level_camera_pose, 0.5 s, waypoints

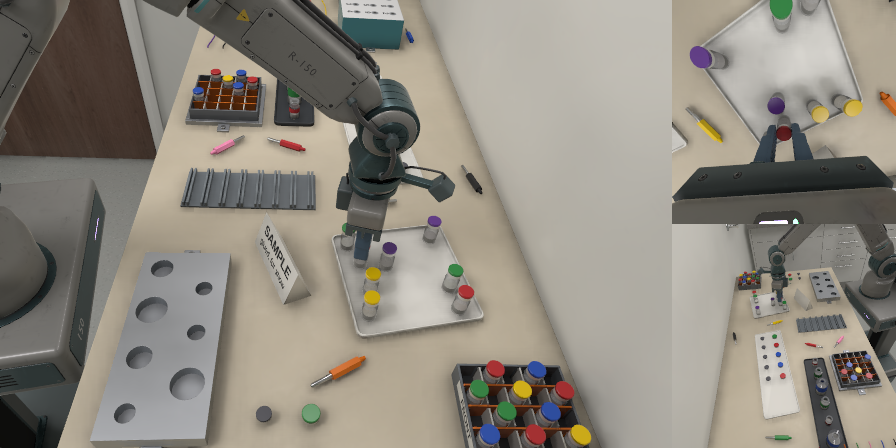R 80 536 474, 0 100 1, -21 1 -98, 20. Camera 587, 5 72 69, 100 -7 0
R520634369500600501479501402020

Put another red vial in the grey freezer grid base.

R516618375500600501479501402017
